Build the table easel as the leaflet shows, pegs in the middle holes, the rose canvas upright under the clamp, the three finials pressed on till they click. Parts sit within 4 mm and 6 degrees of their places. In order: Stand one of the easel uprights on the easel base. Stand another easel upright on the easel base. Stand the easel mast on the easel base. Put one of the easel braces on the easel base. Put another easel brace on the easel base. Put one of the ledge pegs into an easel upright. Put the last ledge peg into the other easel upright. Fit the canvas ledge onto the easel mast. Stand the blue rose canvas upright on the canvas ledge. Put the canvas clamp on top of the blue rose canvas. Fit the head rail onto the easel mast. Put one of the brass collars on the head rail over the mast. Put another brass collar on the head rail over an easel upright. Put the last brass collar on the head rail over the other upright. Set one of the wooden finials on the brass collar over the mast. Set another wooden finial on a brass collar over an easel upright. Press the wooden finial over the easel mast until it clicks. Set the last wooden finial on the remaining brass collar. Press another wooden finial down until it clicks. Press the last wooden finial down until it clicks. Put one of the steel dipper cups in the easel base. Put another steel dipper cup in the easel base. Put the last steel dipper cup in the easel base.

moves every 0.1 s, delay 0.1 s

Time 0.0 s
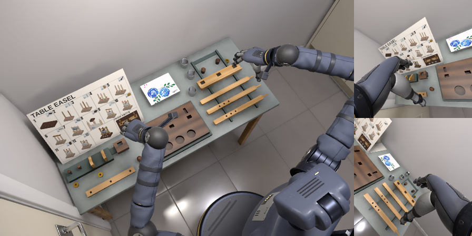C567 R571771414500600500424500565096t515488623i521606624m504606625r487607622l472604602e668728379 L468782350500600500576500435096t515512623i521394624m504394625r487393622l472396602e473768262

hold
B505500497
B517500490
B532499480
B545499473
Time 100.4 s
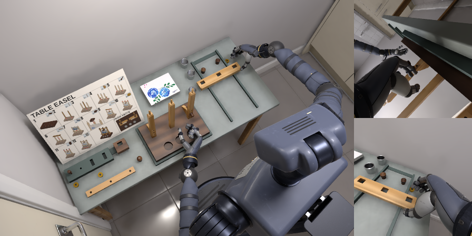C567 R577832464465591479450500587062t515508625i521585625m504585625r487586621l472588609e648771388 L508826372448498585418475449026t515474624i524433625m507432625r490460566l478461559e512799243

L468498484503486488500
L469498485503487488500
L469497485503487487500
L469497486503486487500
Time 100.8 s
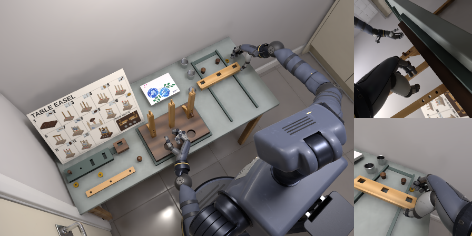C567 R577832464465591479450500587062t515508625i521585625m504585625r487586621l472588609e648771388 L494825365432507573426493433026t515474624i524433625m507432625r490460566l478461559e525799239

L469498487504486487500
L470497487504487488500
L470497487503487488500
L469497488503486487500
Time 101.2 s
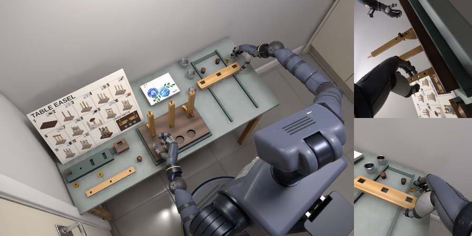C567 R577832464465591479450500587062t515508625i521585625m504585625r487586621l472588609e648771388 L479825358421518559442510419026t515474624i524433625m507432625r490460566l478461559e530798238

L469498488503486487500
L469497489503487488500
L469497489503487488500
L469497489504487488500
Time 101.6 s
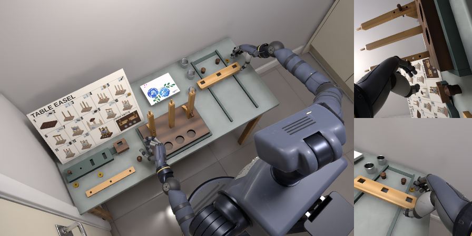C567 R577832464465591479450500587062t515508625i521585625m504585625r487586621l472588609e648771388 L465824352416532544462523410026t515474624i524433625m507432625r490460566l478461559e529799238

L470497489504487488500
L470497489503486488500
L469497490503486488500
L469498490503487488500e482500504
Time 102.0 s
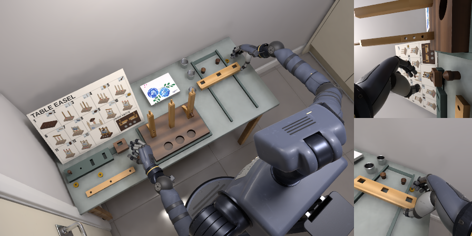C567 R577832464465591479450500587062t515508625i521585625m504585625r487586621l472588609e648771388 L452824347416546528487533407026t515474624i524433625m507432625r490460566l478461559e525799240

L469498490503487488500
L469498490503487488500
L469497491503487487500
L469497491503486488500
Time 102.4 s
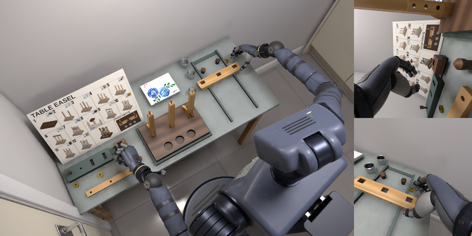C567 R577832464465591480450500587062t515508625i521585625m504585625r487586621l472588609e648771388 L438823342422560515512538408026t515474624i524433625m507432625r490460566l478461559e517799242

L469498492503486488500
L469498492503487487500
L469498491503487488500
L469498491504487488500
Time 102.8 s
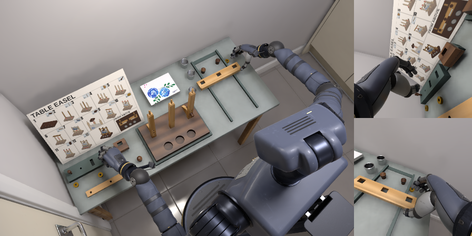C567 R577832464465591479450500587062t515508625i521585625m504585625r487586621l472588609e648771388 L424823338433574503538537415026t515474624i524433625m507432625r490460566l478461559e509799248

L469498492504487488500
L468498492503487488500
L468499493503487487500
L468499493503486487500
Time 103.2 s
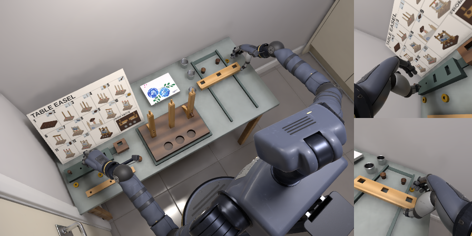C567 R577832464465591479450500587062t515508625i521585625m504585625r487586621l472588609e648771388 L411823334449586495561532427026t515474624i524433625m507432625r490460566l478461559e501798256

L468500493503487488500
L469500493503487488500
L468501492503487488500
L470502493503488489500
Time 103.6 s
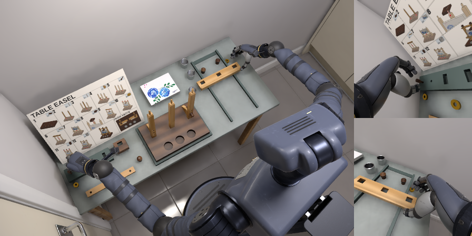C567 R577832464465591480450500587062t515508625i521585625m504585625r487586621l472588609e648771388 L397823331468594491579521443026t515474624i524433625m507432625r490460566l478461559e491795266

L473503495503489490500
L479504496503491492500
L485505497502494495500
L493504498501497497500
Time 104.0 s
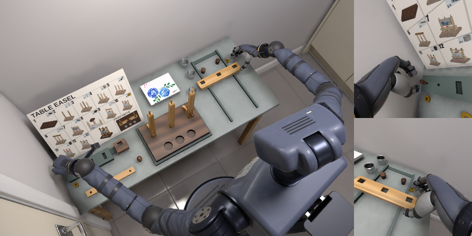C567 R577832464465591479450500587062t515508625i521585625m504585625r487586621l472588609e648771388 L387825329483598492589511456026t515474624i524433625m507432625r490460566l478461559e482789274

hold
hold
L500509500499500501500
L500519500
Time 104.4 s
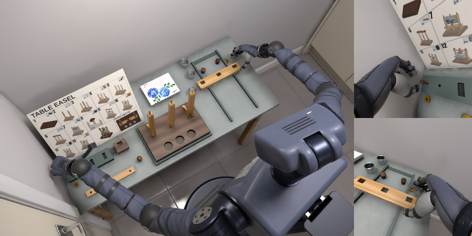C567 R577832464465591479450500587062t515508625i521585625m504585625r487586621l472588609e648771388 L386826328485599492590510458026t515474624i524433625m507432625r490460566l478461559e480788276

L500522500500500501500
L500519500
L501511500
L500503500
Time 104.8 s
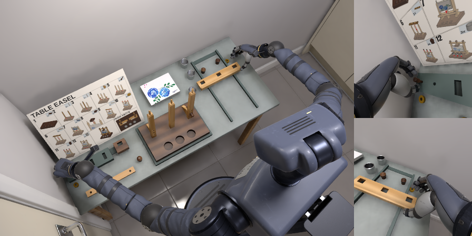C567 R577832464465591479450500587062t515508625i521585625m504585625r487586621l472588609e648771388 L386835328484598491590511458026t515474624i524433625m507432625r490460566l478461559e481788276

hold
L500500500t500496500i500504500m500505500
Lt500495500i500505500
Li500505500m500506500
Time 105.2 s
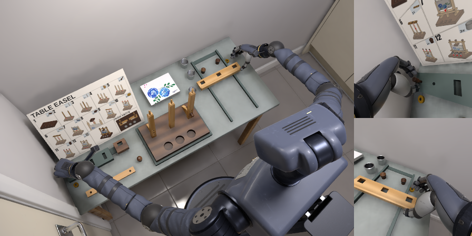C567 R577832464465591479450500587062t515508625i521585625m504585625r487586621l472588609e648771388 L386836328484598491590511458022t515472624i524435625m507435626r490460566l478461559e481788276

Lt500496500i500505500m500506500
Lt500496500i500505500m500506500
Lt500496500i500505500m500506500
Lt500496500i500505500m500506500
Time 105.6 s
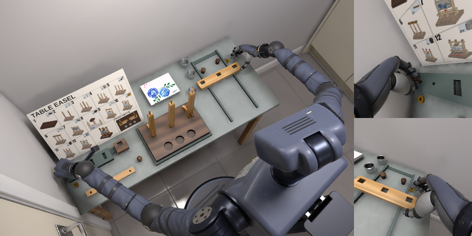C567 R577832464465591479450500587062t515508625i521585625m504585625r487586621l472588609e648771388 L386836328484598491590511458010t515467624i524441625m507442626r490460566l478461559e481788276

Lt500501500i500506500m500506500
Lt501497499i499502499m499502499
Lt501491497i499502498m499502497r500500498l501499499
Lt502486496i499502498m499503497r500500497l501499497
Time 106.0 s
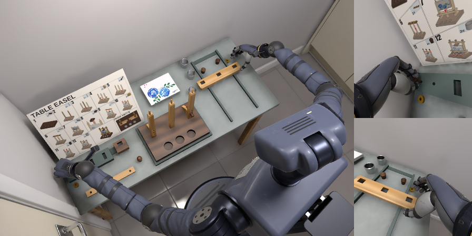C567 R577832464465591479450500587062t515508625i521585625m504585625r487586621l472588609e648771388 L386835328484598491590511458007t515467625i524444626m506446626r490460566l478461559e481788276

Li499504498
Lt501490497i498506498r500500497l501500498
Lt500495498i498506498m500502499r500500497l500500498
Ll500500498
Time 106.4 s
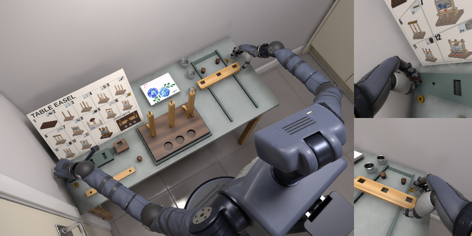C567 R577832464465591479450500587062t515508625i521585625m504585625r487586621l472588609e648771388 L386836328484598491590511458005t515464624i524442625m506446625r490460562l479460556e481788276

Lr500500497l500500498
Ll500499498
L500498500r500499497l500499498
L500490500
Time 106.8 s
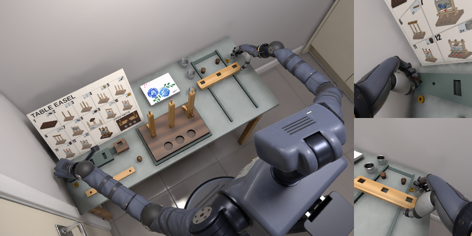C567 R577832464465591479450500587062t515508625i521585625m504585625r487586621l472588609e648771388 L386835328484598491590511458005t515465624i524442625m506446625r490460559l479460553e481788276

L501482500500501500500
L504480500499503502500t499494499r499499499l500499499
L509484501498505505500
L516491504497508508500
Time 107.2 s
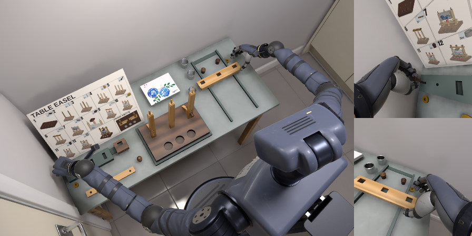C567 R577832464465591479450500587062t515508625i521585625m504585625r487586621l472588609e648771388 L387828329481598491588513455005t514465624i524443625m506446625r490459557l478459552e482789275

L522495506497511510500t500493498m500501500r500499499
L525498506496513511500t501492498m500502500
L526500505496513512500t501491497i499506498r500499499
L526501505496513513500t501491497m500503499
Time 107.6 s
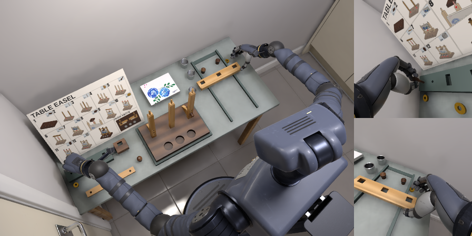C567 R577832464465591479450500587062t515508625i521585625m504585625r487586621l472588609e648771388 L395826331467594490579522442005t514465624i523443625m506446625r490458557l478458551e489794268

L525500505496513513500t501490497i499507498m500504498
L525501505495514512500
L525501505495514512500
L524501504496513512500
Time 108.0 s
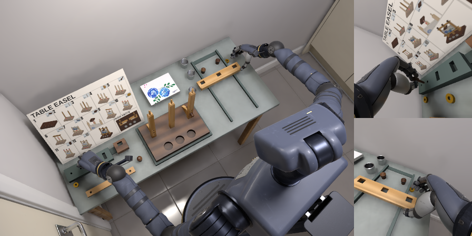C567 R577832464465591479450500587062t515508625i521585625m504585625r487586621l472588609e648771388 L407826333445583493557531424005t514464624i524443625m506446625r490457556l478458551e497797258

L524501504496513512500
L524502504496513512500
L524502504496513512500
L524502504496514512500
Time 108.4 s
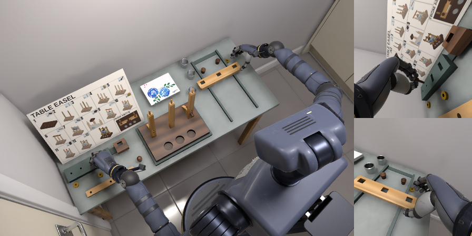C567 R577832464465591479450500587062t515508625i521585625m504585625r487586621l472588609e648771388 L417826335430571501534535413004t514464624i524443625m506446625r490457556l478458551e504798249

L523502504496514513500
L523502504496513513500
L524502503496513512500
L524501503496514512500
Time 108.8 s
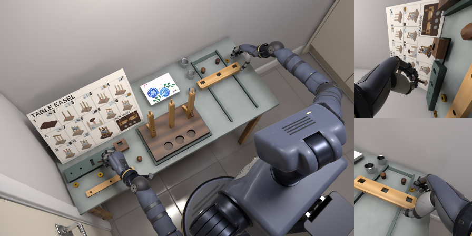C567 R577832464465591479450500587062t515508625i521585625m504585625r487586621l472588609e648771388 L427826338419557513509533406004t514464624i524443625m506446625r490457556l478458551e509798242

L523501503496514512500
L522502503496513512500
L522502503496513512500
L523501503496513513500
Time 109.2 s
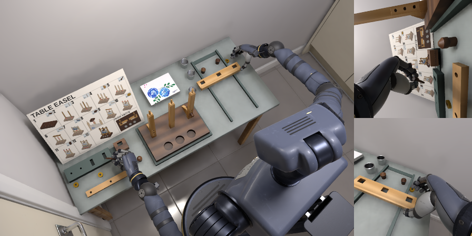C567 R577832464465591479450500587062t515508625i521585625m504585625r487586621l472588609e648771388 L438826340413542527483526405004t514464624i524443625m506446625r490457556l478458551e513797236

L523501503495513513500t502490497i498508497l500500499
L522502503495513512500
L522501503496514512500
L522501502496514512500
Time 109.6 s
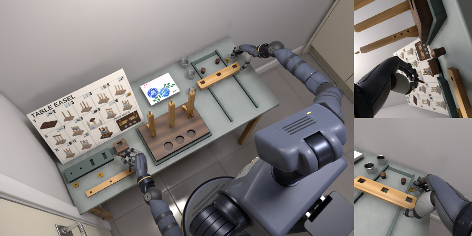C567 R577832464465591479450500587062t515508625i521585625m504585625r487586621l472588609e648771388 L448826342414528542460514409004t514464624i524443625m506446625r490457556l478458551e516796232

L522501503496513512500t501491497i498507497m500502499
L522501503496513512500t501493498i499506498m500501500
L522501503496514513500
L521500503496514513500l501500501
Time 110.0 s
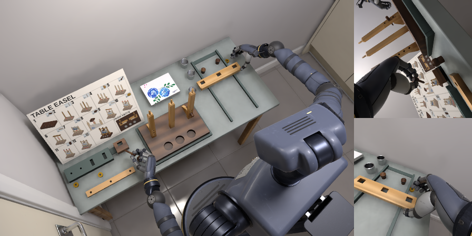C567 R577832464465591479450500587062t515508625i521585625m504585625r487586621l472588609e648771388 L458826343420515558441499419005t514464624i524443625m506446625r490457556l478458551e516794228

L521501503496513512500i498506498
L521501503496513512500
L521500504496513512500
L521500504495513512500
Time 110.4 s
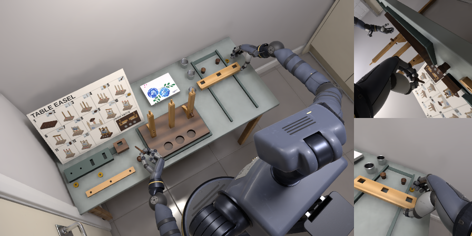C567 R577832464465591479450500587062t515508625i521585625m504585625r487586621l472588609e648771388 L468826345432504573428481433005t514464624i524443625m506446626r490457556l478458551e513792225

L521500504495514513500
L521500504496514513500t502492498i499507498m500503499
L521500505496513512500t502491497i498508497
L519499505496512511500t502489497m500503498
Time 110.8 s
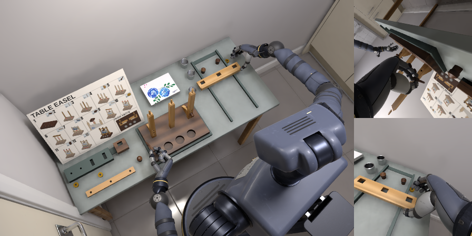C567 R577832464465591479450500587062t515508625i521585625m504585625r487586621l472588609e648771388 L477826347446498584422465449005t514464624i524443626m506446626r490457556l478458551e505789223

L517500505496512510500
L512500506497509508500
L507500507498506506500
L504500504499504503500t501493498i499507498m501501500e493499504
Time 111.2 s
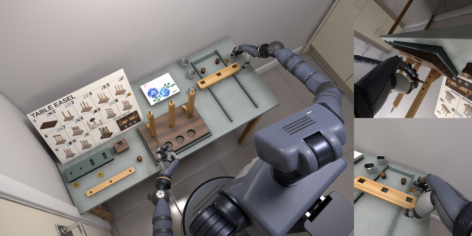C567 R577832464465591479450500587062t515508625i521585625m504585625r487586621l472588609e648771388 L485825350460496592421450464005t514464624i523443625m506446625r490457556l478458551e494786224

Le500501501
hold
Lm500502499
hold
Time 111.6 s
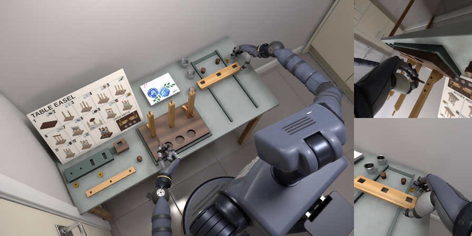C567 R577832464465591479450500587062t515508625i521585625m504585625r487586621l472588609e648771388 L486825351464496593421448467005t514464624i524443626m507446626r490457556l478458551e492786225

hold
hold
hold
R500507500
R500514500500501501500
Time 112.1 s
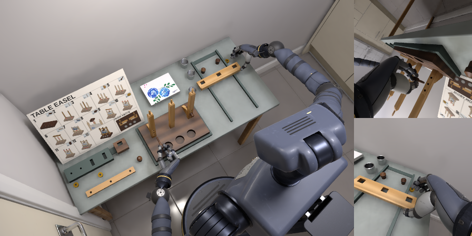C567 R577833464465591480450500587062t515508625i521585625m504585625r487586621l472588609e648771388 L486825351464496593421448467005t514464624i524443626m507446625r490457556l478458551e492786225

R500517500
R500518500
R500516499
R500514499
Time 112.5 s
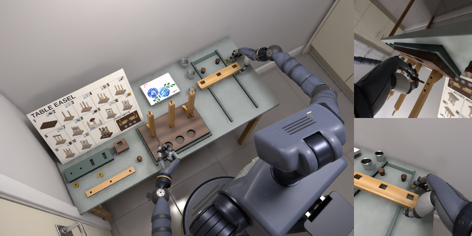C567 R577840464464591480451500587062t515508625i521585625m504585625r487586621l472588609e645774387 L486825351464496593421448467005t514464624i524443626m507446625r490457556l478458551e492786225

R500508500
hold
hold
Rt500502500i500496500m500496500r500496500l500496500
Rt500503500i500495500m500495500r500495500l500495500
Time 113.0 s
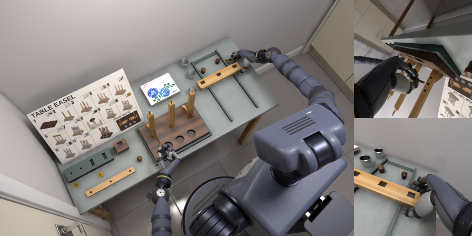C567 R577843464464591480451500587062t515508625i521585625m504585625r487586621l472587609e643776386 L486825351464496593421448467005t514464624i524443626m507446625r490457556l478458551e492786225

Ri500495500m500495500r500495500l500495500
Rt500503500i500495500m500495500r500495500l500495500
Rt500503500i500495500m500495500r500495500l500495500
Rt500504500i500495500m500495500r500495500l500495500
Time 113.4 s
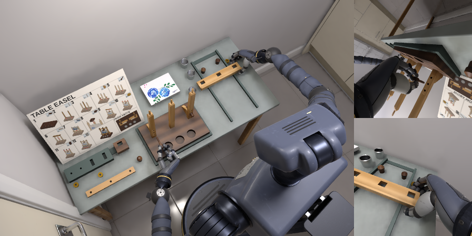C567 R577843464464591480451500587052t515512625i521578625m504579625r487579621l472580609e643776386 L486825351464496593421448467005t514464624i524443626m507446625r490457556l478458551e492786225

Rt500504500i500495500m500495500r500495500l500495500
Rt500504500i500495500m500495500r500495500l500495500
Rt500501500i500499500m499500500r500494500l500495500
Rt501516498i500493499m500497499l500497500
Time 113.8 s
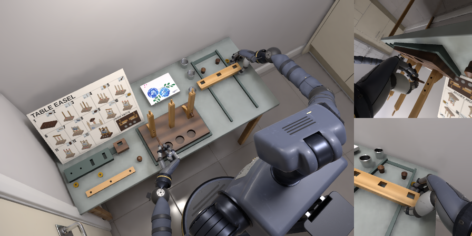C567 R577843464464591480451500587045t515513625i521574626m504574626r487573621l472574609e643776386 L486825351464496593421448467005t514464624i524443626m507446625r490457556l478458551e492786225

Rt502531493i500486497m500494498
Rt503541487i499480495m501490497r500495499
Ri499480494r501494498 L499500501
Rt503540486i499477493m500486496l500497500 L497499504499500500500
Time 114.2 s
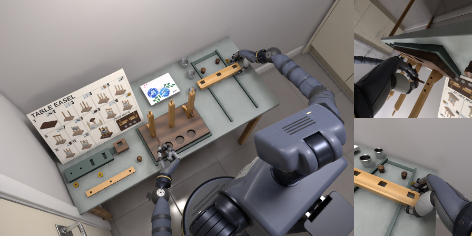C567 R577843464464591480451500587042t516517624i521574626m504574625r487572622l472572609e643776386 L486825351464496593421448467005t514464624i524443626m507446625r490457556l478458551e492786225

Ri500476493 L495499508
L494499509499501500500
L494500509
L495500508
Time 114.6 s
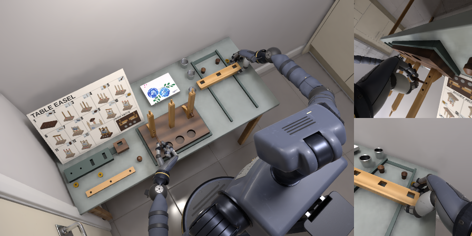C567 R577843464464591480451500587042t516518624i522574626m504574625r487570621l472569609e643776386 L484825355465497593421447468005t514465624i524443626m507446625r490457556l478458551e488785227

L497500507t502493498
L497500505
L496500505
hold
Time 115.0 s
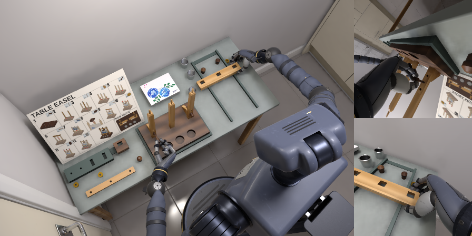C567 R577843464464591480451500587042t516518624i522574626m504574625r487569620l472569609e643776386 L482825358465497593421447468005t515465624i524443626m507446625r490457556l478458551e486786230

hold
hold
L497500505
L494500510
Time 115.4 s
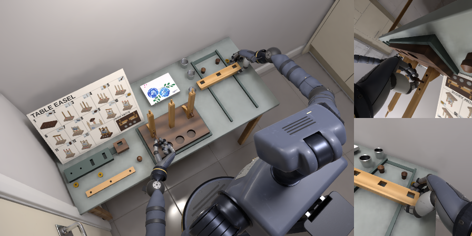C567 R577843464464591480451500587042t516518624i522574626m504574625r487569620l472569609e643776386 L482825358465497593421447468005t515465624i524443626m507446625r490457556l478458551e486786231

Rt501539487m500485496r501498500 L493500512
L494500512
L495499510
L495500508
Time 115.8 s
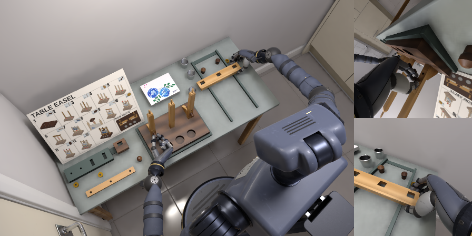C567 R577843464464591480451500587042t516518624i522574626m504574626r487569621l472569609e643776386 L479825364465497593421447468005t515465624i524443626m507446625r490457556l478458551e484787236

L497500504
hold
hold
hold
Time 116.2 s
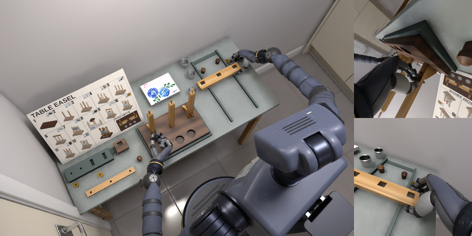C567 R577843464464591480451500587042t516518624i522574626m504574626r487569621l472569609e643776386 L478825365465497593421447468005t515465624i524443626m507446625r490457556l478458551e483787238

hold
R500491500 Lt501494498i499505498m500501500
R500481500 Lt500498500i500502500
R500476500 Lt500501500i500499500m500499500
R499476499 Lt500502500i500498500m500498500
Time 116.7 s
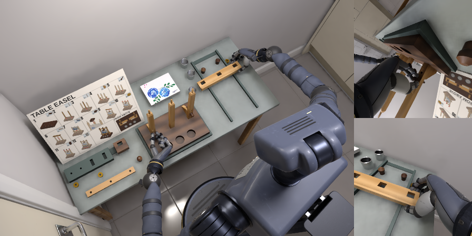C567 R577841464464591480451500587042t515518624i522574626m504574626r487569621l472569609e645774387 L478825365465497594421447468005t515465624i524443626m507446626r490457556l478458551e483787238

R495473494499501501500 Lt500503500i499497500m500496500
R490470489499502502500 Lt500504500i500496500m500495500
R484467482498502503500 Lt500508500i499491500m500488500r500501502l500501501
R479464477497502503500 L501500498t500506500i500493499m500491500r500502506l501502505
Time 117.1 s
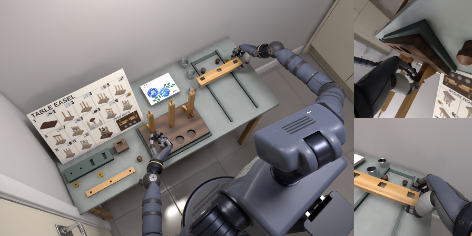C567 R575828461463591480453500588042t515518624i522574626m504574626r487569621l472569609e651769387 L478825365465497593421447468012t514468624i524439626m507442626r490457556l478458551e483787238

R476464475497503503500 L504500490r500501504l500501504
R474465475497503503500 L506500482500500499500t501501500l500501503
R473466474497503503500 L505499479500499497500r500500502l500500502
R473465475498502502500 L502497480500498495500
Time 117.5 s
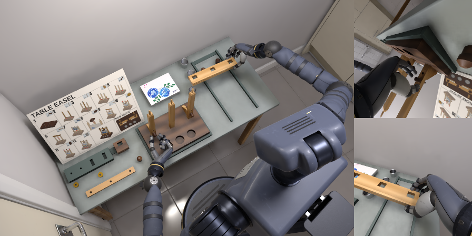C567 R565812451459589479456501590042t515518624i522574626m504574626r487569621l472569609e656766386 L479825361465497593421448468026t515474624i524432625m507433626r490459561l478460555e484786234

R473466475498502502500 L495492485500496491500r500500502l500500502
R472467475498502502500 L488489491499494486500r500500502l500500502
R472467474498501502500 L483488495499493484500r500500502
R472467474498501502500t503539487i498475493m501484495r501498500 L481486496499493484500r500500502
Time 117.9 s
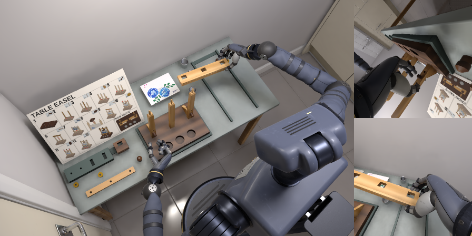C567 R553797440456587478460502591042t515518624i522574626m504574626r487569621l472569609e653766388 L477822354459504591416459464026t515474624i524432625m507433626r490459563l478460558e484783228

R472467473 L480486496499493483500l501500501
R472468472 L481486497499494483500r500501501
R473469471 L481486498499494484500r500501501l501501501
R473469470500499500500 L480486498499493484500
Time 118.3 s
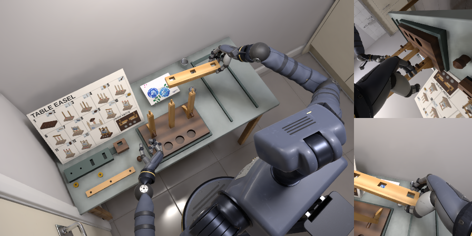C567 R540783428455586478461503592042t515518624i521574626m505574626r487569621l472569609e644769392 L468817353453517586412481456026t515474624i524432625m507433626r490459565l479460559e478778226

R474469469500498500500 L480486498499493484500
R475470468500497500500 L480486499499493484500
R476473466501497499500 L480486499499493483500
R477475464501496499500 L481486499499493483500
